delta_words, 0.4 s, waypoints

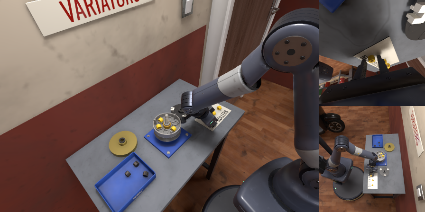R 199 609 498, 50 82 28, -47 -1 88, 32. Camera 631, -4 71 70, 100 6 0

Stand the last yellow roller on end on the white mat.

R down 3 tipaway 0
